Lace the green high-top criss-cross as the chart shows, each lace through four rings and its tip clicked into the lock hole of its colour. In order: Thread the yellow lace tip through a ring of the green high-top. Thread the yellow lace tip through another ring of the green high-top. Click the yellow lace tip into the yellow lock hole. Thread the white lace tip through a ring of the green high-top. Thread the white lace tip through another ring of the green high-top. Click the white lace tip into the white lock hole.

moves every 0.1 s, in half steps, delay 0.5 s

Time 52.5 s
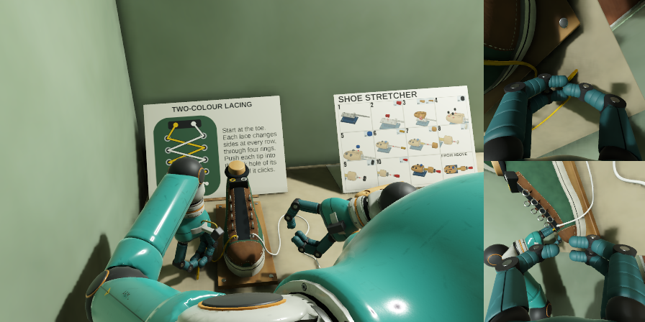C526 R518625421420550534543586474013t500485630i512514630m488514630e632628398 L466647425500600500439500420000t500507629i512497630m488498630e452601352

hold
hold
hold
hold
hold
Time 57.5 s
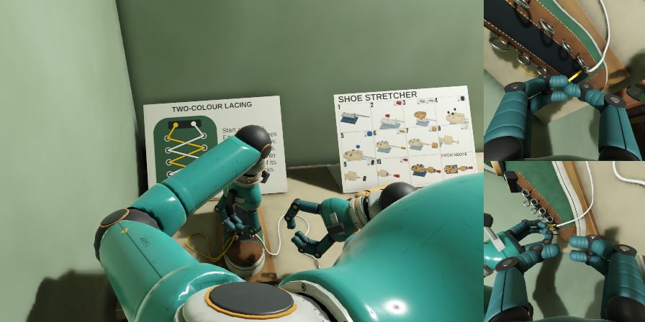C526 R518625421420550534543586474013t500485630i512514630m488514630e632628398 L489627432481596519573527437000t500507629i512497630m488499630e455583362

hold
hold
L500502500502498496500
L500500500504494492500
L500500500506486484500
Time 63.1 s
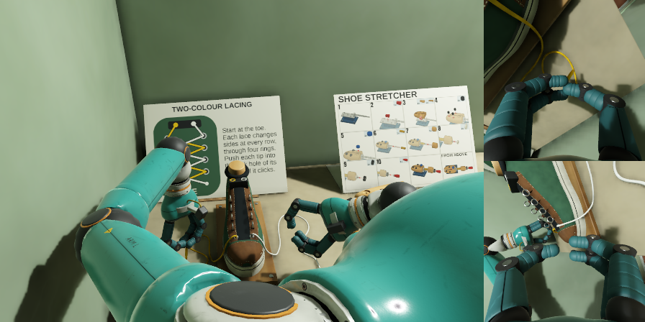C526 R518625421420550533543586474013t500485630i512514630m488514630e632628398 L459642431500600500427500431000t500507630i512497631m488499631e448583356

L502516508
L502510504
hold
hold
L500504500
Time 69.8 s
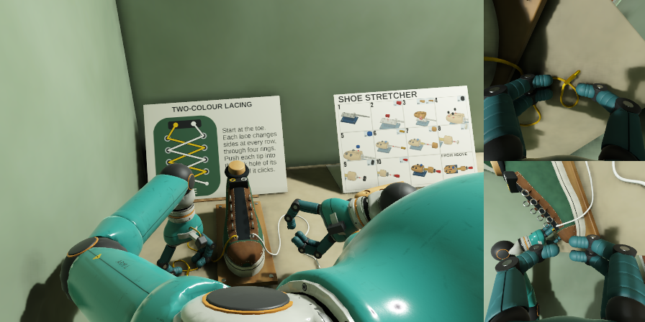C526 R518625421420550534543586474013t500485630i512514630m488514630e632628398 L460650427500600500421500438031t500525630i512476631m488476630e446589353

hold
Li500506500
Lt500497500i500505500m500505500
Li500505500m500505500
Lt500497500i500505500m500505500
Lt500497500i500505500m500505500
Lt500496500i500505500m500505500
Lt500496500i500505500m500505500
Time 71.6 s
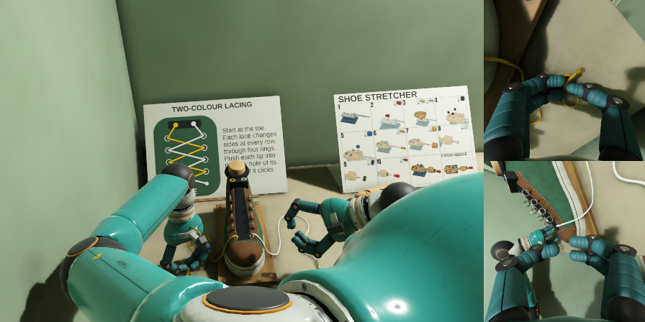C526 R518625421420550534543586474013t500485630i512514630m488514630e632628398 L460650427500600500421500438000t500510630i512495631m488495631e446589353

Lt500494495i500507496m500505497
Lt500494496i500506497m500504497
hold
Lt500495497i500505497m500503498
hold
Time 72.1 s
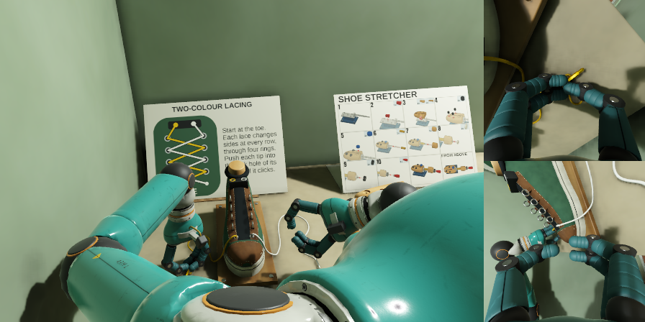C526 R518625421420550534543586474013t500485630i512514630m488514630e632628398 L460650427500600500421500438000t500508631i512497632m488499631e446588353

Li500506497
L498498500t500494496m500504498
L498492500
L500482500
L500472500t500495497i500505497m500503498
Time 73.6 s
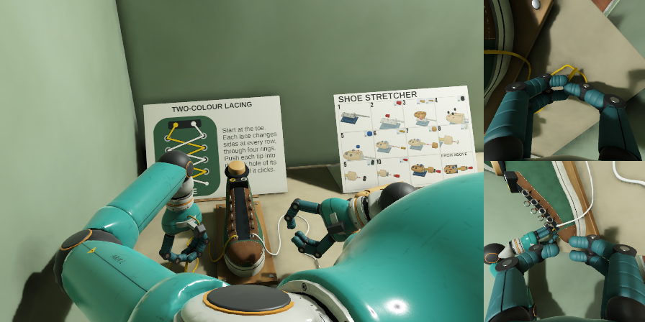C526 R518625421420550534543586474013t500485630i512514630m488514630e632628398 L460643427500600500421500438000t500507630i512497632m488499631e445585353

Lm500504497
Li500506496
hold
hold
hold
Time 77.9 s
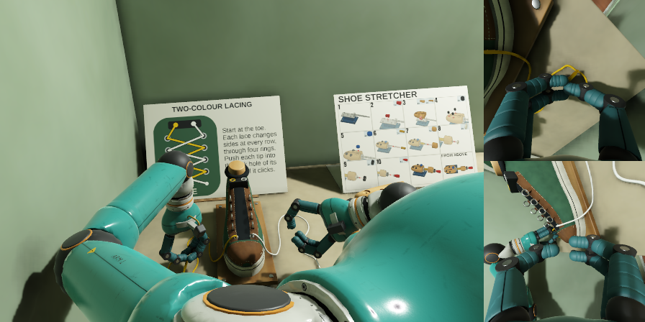C526 R518625421420550534543586474013t500485630i512514630m488514630e632628398 L460643427500600500421500438000t500507630i512497632m488500631e445585353

hold
hold
hold
hold
hold
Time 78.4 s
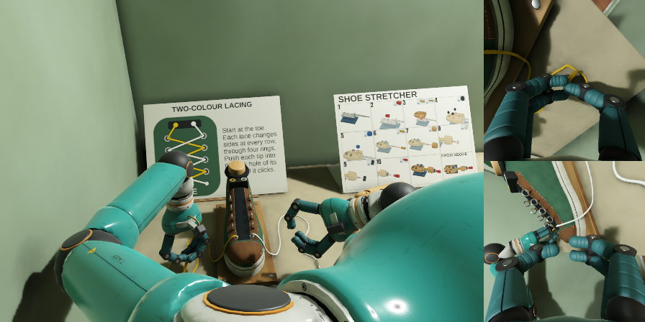C526 R518625421420550534543586474013t500485630i512514630m488514630e632628398 L460643427500600500421500438000t500507630i512497632m488500631e445585353

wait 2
L496502502
L490506504
L482510508
L478514512
L484518512
L494520512
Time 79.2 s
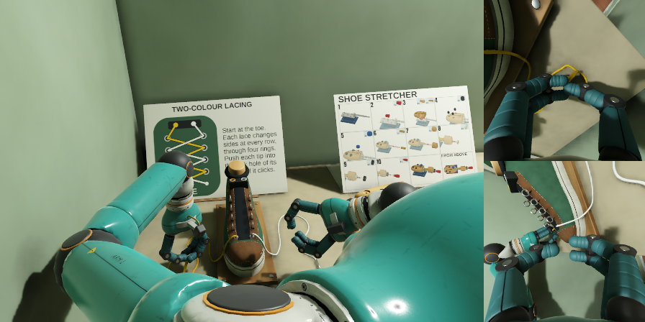C526 R518625421420550534543586474013t500485630i512514630m488514630e632628398 L460644427500600500421500438000t500507630i512497632m488500631e445585353

L500522510
L502520508
L502514504
L502508504
L500504502t500495497i500505497m500502498
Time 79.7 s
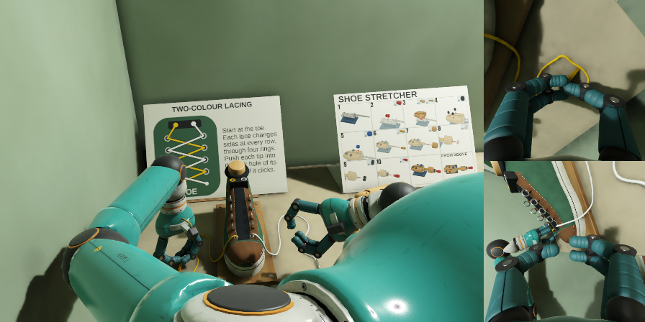C526 R518625421420550534543586474013t500485630i512514630m488514630e632628398 L456648430500600500421500438000t500507630i512497632m488500631e447586355

L500504500
hold
Lm500503498
Lt500494496i500506497
Lm500504498
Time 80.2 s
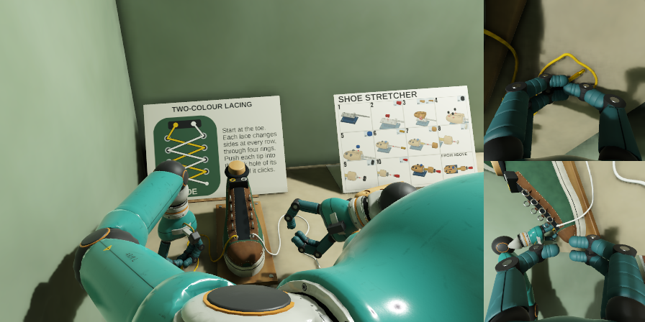C526 R518625421420550534543586474013t500485630i512514630m488514630e632628398 L456651431500600500421500438000t500507630i512497631m488500631e450587357

hold
Lt500498497i500502498m500499499
Lt500504499i500493499m500491500
Lt500509499i500489499m500486500
Lt500509501i500487501m500486501
L500500500t500509501i500488501m500488501
Li500491501m500492501
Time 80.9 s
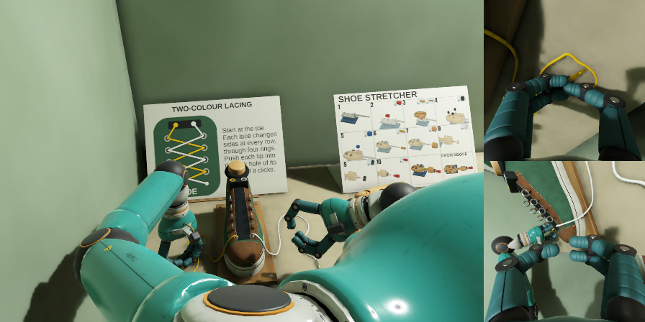C526 R518625421420550534543586474013t500485630i512514630m488514630e632628398 L456651431500600501421500438000t500508630i512497631m488500630e450587356

Lt500504501m500494501
hold
hold
L500500500t500497500i500500499m500500499
Lt500494498i500503499m500503499
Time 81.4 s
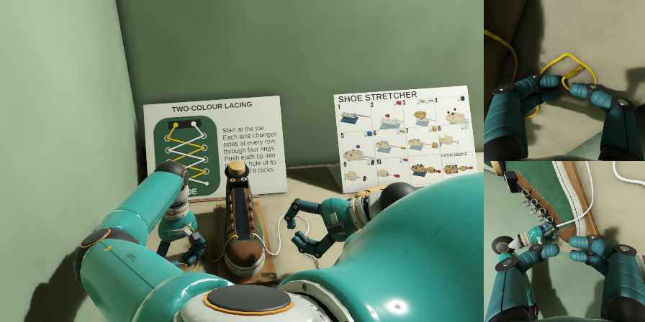C526 R518625421420550534543586474013t500485630i512514630m488514630e632628398 L456651431500600500421500438017t500518629i512483630m488484630e450587356

L500498500t500492497i500505498m500505498
hold
L500496500
Lt500504502i500500502m500499502
hold
hold
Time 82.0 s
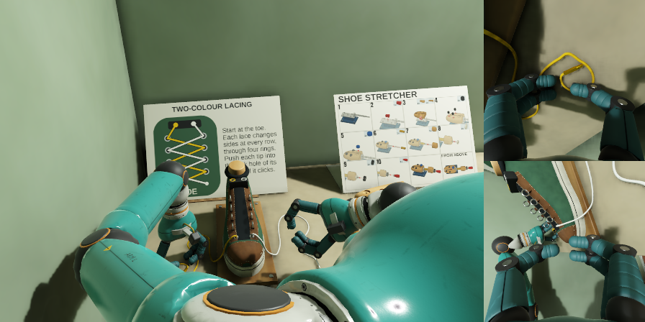C526 R518625421420550534543586474013t500485630i512514630m488514630e632628398 L456651431500600500421500438014t500514628i512483630m488483630e449587356

Lt500502501
hold
hold
L500498500500502500500
L502496498500506500500
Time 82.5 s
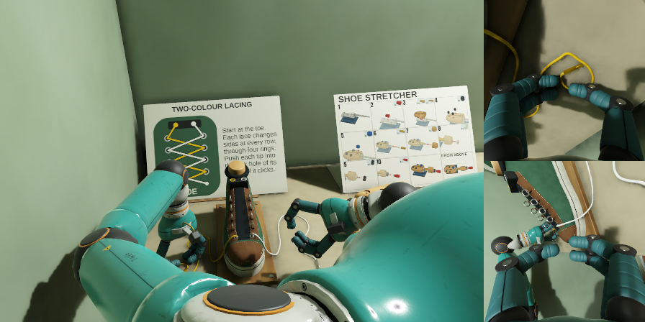C526 R518625421420550534543586474013t500485630i512514630m488514630e632628398 L456650431500600500421500438014t500516629i512484631m488484631e449587356

L504494496500516498500
L506494494500524498500
L508496492500526500500e490492496
L508500492500528500500
L508502492500526500500
L508506492500520500500
L504510496500512500500
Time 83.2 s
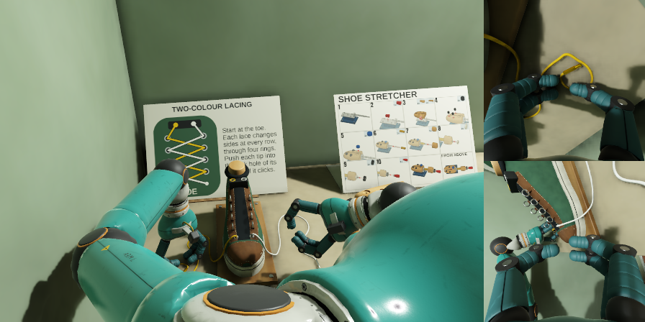C526 R518625421420550534543586474013t500485630i512514630m488514630e632628398 L457649431501600501416501445015t500516629i512484631m488484631e448587356

L500514500
L500512500
L500510500
hold
hold
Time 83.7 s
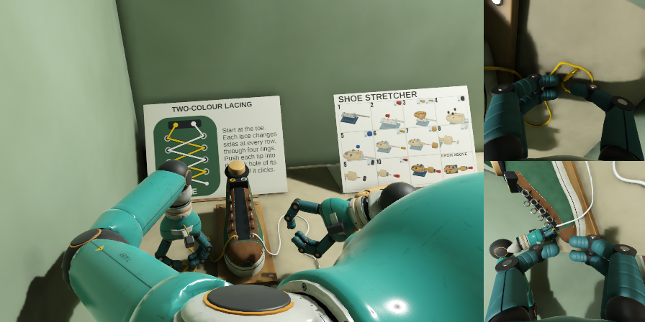C526 R518625421420550534543586474013t500485630i512514630m488514630e632628398 L459650429500600501406500465015t500516629i512484631m488484631e447587354

Li500498502
hold
Li500498503
Lt500501500
Li500497503
hold
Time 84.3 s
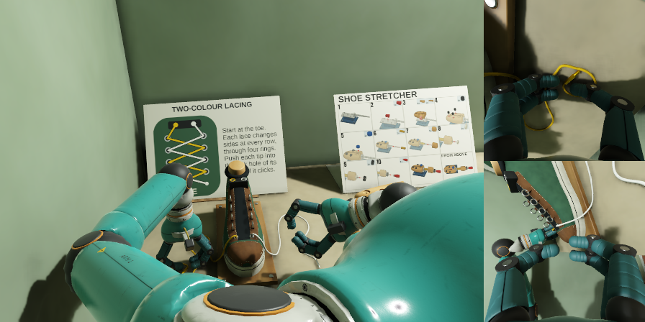C526 R518625421420550534543586474013t500485630i512514630m488514630e632628398 L459651429501600501406501466015t500517629i512486629m488485631e447587355

Lt500496500i500502502m500504500
Lt500495500i500503502m500505500
Lt500495500
Lt500496500i500504501m500505500
Lt500497500i500504501m500505500
Lt500497500m500505500
Lt500496500i500503502m500505500
Lt500496500i500503502m500505500
Lt500496500i500503502m500505500
Lt500496500i500503501m500505500
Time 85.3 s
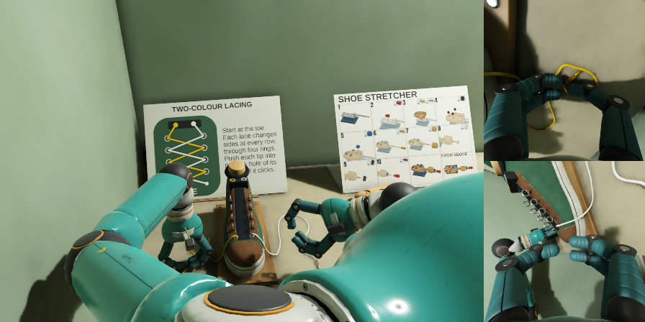C526 R518625421420550534543586474013t500485630i512514630m488514630e632628398 L459651429501600501406501466003t500511629i512490629m488491630e447587355

Lt500496500i500499501
Lt500495500
Lt500499499i500500501m500502499
Lt500497497i500503500m500504498
Lt500495496i500504499m500506497
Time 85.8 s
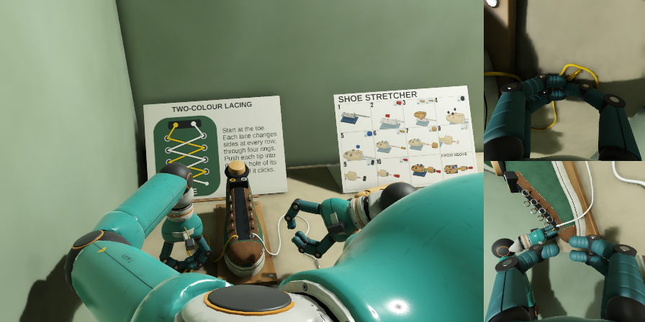C526 R518625421420550534543586474013t500485630i512514630m488514630e632628398 L459651429501600501406501466000t500506630i512494629m488497631e447587355

Li500504499m500506497
hold
hold
hold
L496502498
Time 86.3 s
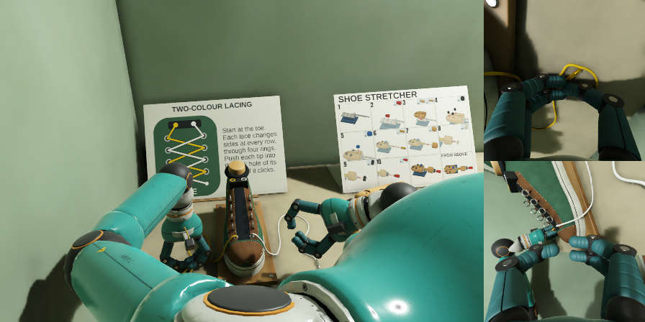C526 R518625421420550534543586474013t500485630i512514630m488514630e632628398 L459651429501600501406501466000t500506630i512494629m488497631e447587355

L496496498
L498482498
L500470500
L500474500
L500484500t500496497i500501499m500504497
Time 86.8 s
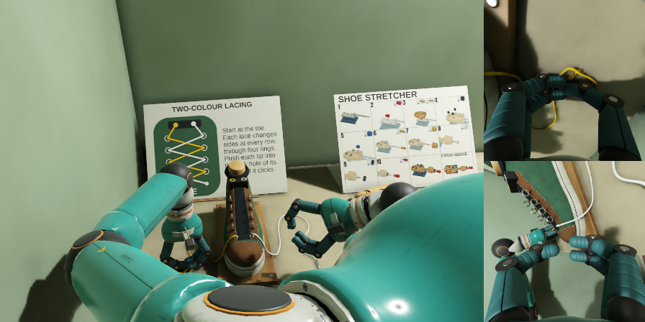C526 R518625421420550534543586474013t500485630i512514630m488514630e632628398 L459651429500600501406501466000t500506630i512495630m488497631e447587355

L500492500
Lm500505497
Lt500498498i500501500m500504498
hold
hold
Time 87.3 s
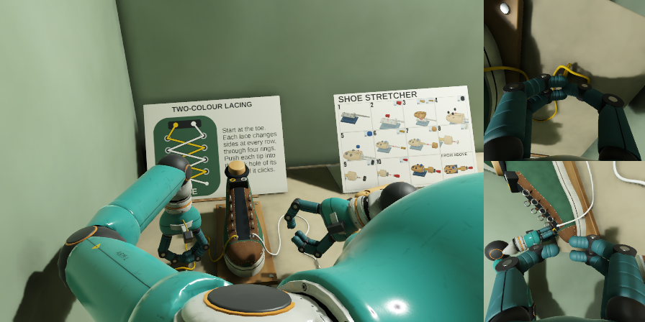C526 R518625421420550534543586474013t500485630i512514630m488514630e632628398 L459645429500600501406500466000t500505630i512496629m488497631e446585354

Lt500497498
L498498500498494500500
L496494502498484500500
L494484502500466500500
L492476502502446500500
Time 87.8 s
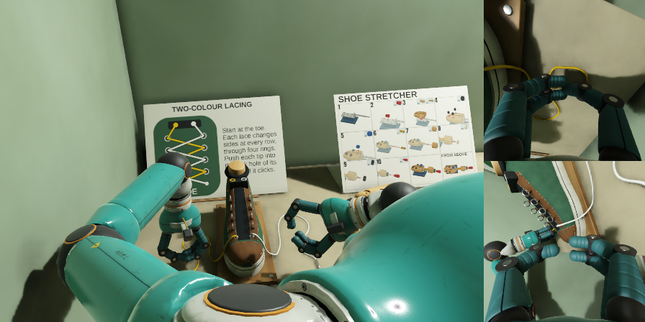C526 R518625421420550534543586474013t500485630i512514630m488514630e632628398 L459645429500600501406500466000t500506630i512496630m488498631e446584354

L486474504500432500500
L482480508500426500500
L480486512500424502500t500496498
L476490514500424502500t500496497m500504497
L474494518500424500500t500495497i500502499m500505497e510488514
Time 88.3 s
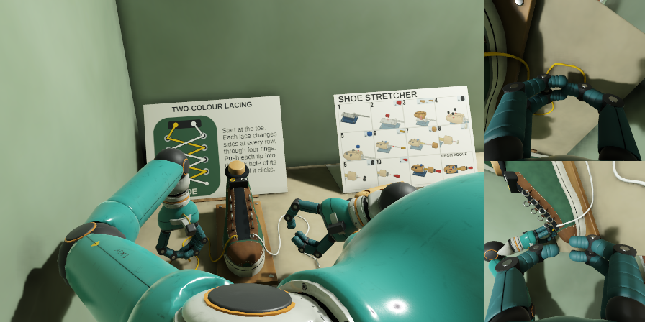C526 R518625421420550534543586474013t500485630i512514630m488514630e632628398 L458641429500600501418501443000t500506630i512496630m488498631e445583354

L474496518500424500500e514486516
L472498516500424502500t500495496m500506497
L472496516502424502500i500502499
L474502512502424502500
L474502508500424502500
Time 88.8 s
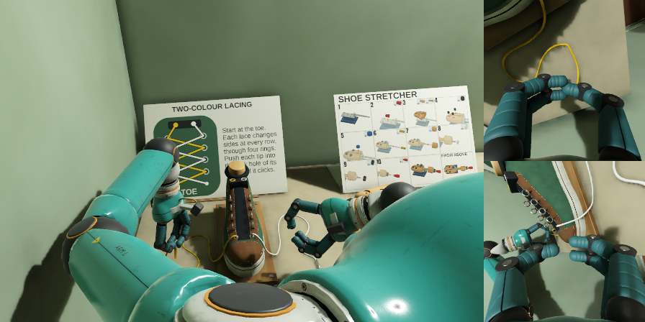C526 R518625421420550534543586474013t500485630i512514630m488514630e632628398 L451637432501600500476501403000t500505630i512496630m488497631e447581357

L474502504500424500500
L474502500502424500500
L474504496502424502500
L476506490500424502500
L484510482500426500500
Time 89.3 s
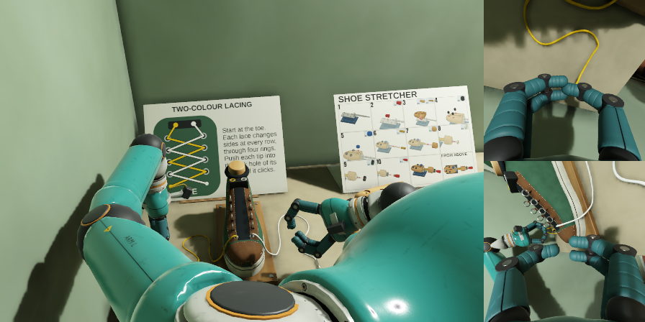C526 R518625421420550534543586474013t500485630i512514630m488514630e632628398 L444637436500600500548500412000t500505630i512497629m488498631e452579361

L492516472500434500500e469520469
L501522468500450500500
L506524472500468500500t500495497m500505497
L512526480500484500500t500497498i500501500m500504498
L514526492i500499500m500503498
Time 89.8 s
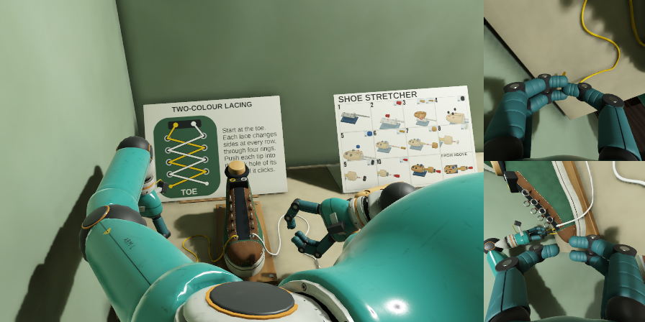C526 R518625421420550534543586474013t500485630i512514630m488514630e632628398 L438639434500600501594500466000t500505630i512497629m488498631e450581359

L514526498
L514522498
L514518498i500501500
L514516500
L510516500
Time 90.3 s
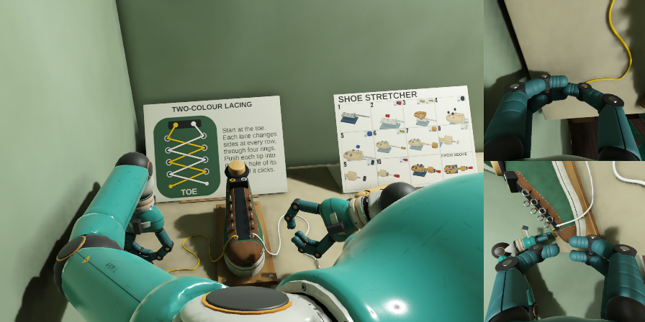C526 R518625421420550534543586474013t500485630i512514630m488514630e632628398 L440645428500600501600500493000t500505630i512496630m488498631e445588352

L506512500
hold
L502504498m500504498
hold
Lt500496497i500502499
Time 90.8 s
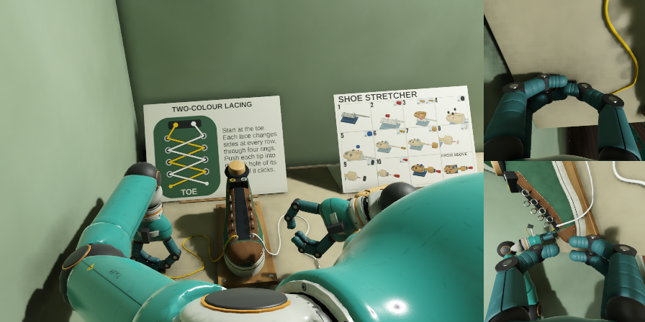C526 R518625421420550534543586474013t500485630i512514630m488514630e632628398 L443650428500600501600500493000t500505630i512496630m488498631e446591352

Lm500505497
Lt500495497
Li500502499m500506497
Lt500495496
Lt500497497i500500499m500503498
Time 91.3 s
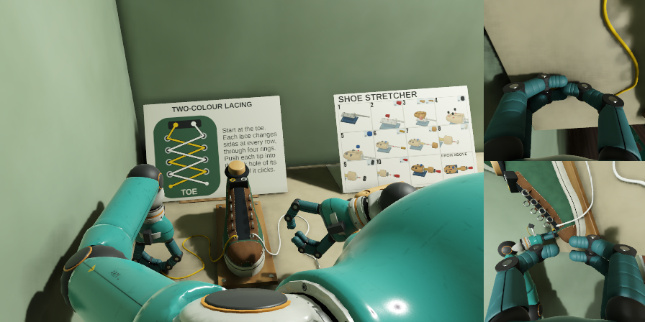C526 R518625421420550534543586474013t500485630i512514630m488514630e632628398 L443650427500600501600501493000t500505630i512496630m488498631e446591352

Lt500506499i500492500m500493499
Lt500516501i500488500m500482500
Lt500517501i500483501m500483500
Lt500516501i500485501m500484501
Li500490501m500486500
Lt500506500m500493500
Lt500504500
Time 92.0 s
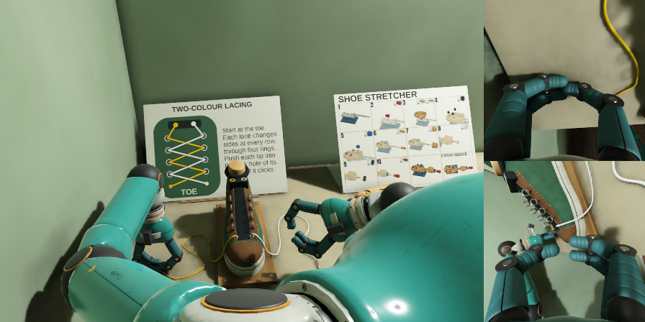C526 R518625421420550534543586474013t500485630i512514630m488514630e632628398 L444651427500600501600500493000t500507628i512493629m488496629e446591352

Lt500501500m500501501
R500500500 Lt500499500
L500496500
L500488500
L500478502500512500500
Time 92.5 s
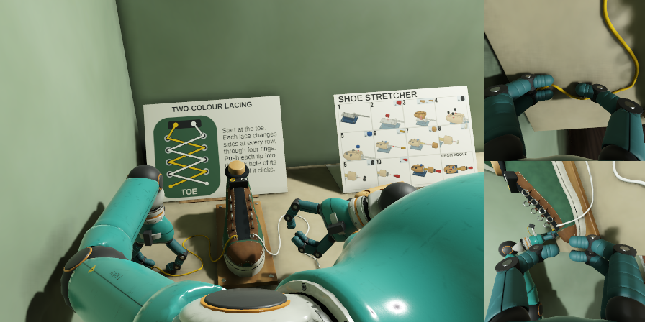C526 R518625421420550534543586474013t500485630i512514630m488514630e632628398 L443651427500600501600500493033t500526630i512477630m488475630e446591352

L502468502500534500500
L504468500500560500500
L504476500498582498500
L502484500498594498500
L502490500500598498500e492480502
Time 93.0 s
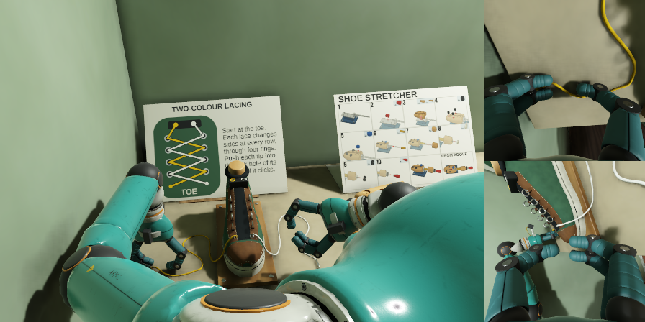C526 R518625421420550534543586474013t500485630i512514630m488514630e632628398 L443648427500600501599500489032t500525630i512476630m488476631e446590352

L502494500500600498500
L502496500500600500500
L504502500500600500500
L504502502498600498500
L504500500498598498500
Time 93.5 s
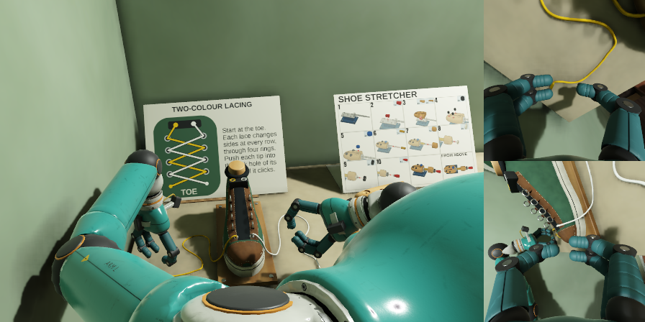C526 R518625421420550534543586474013t500485630i512514630m488514630e632628398 L444642427500600501564500423032t500525630i512476630m488476631e444585352

L504500500500598498500
L502500500500600498500
L502500500500600500500
L504500500500600500500e498488502
L504500500498600498500
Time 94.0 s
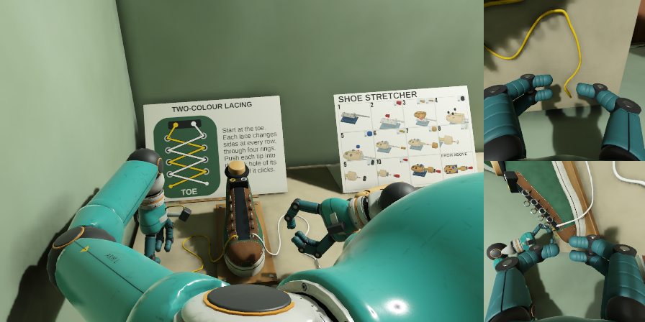C526 R518625421420550534543586474013t500485630i512514630m488514630e632628398 L445642428501600500474500403032t500525630i512476630m488476631e443583353

L502502500500598498500
L504506500500598498500
L504504500500598500500
L504504502500594500500
L502506500500578498500
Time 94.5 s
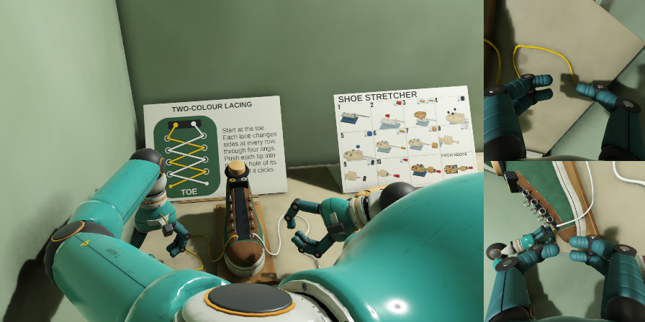C526 R518625421420550534543586474013t500485630i512514630m488514630e632628398 L446642428500600500406500466032t500525630i512476630m488476631e443581353

L502504500500554498500
L500502500500532500500
hold
hold
hold
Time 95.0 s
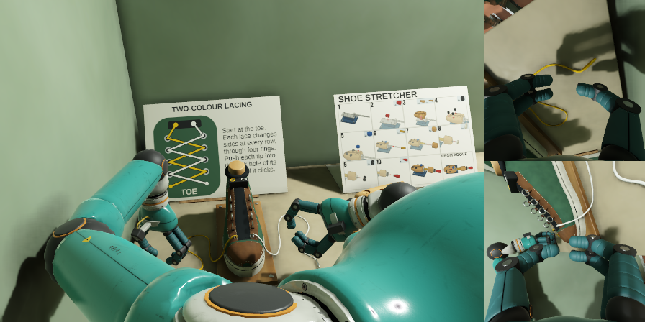C526 R518625421420550534543586474013t500485630i512514630m488514630e632628398 L447643428500600500413500550032t500525630i512476630m488476631e443581353

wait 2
L490504500500494500500
L478510500500488500500
L462518501502480500500
L452524501502476500500
L468528499500484500500
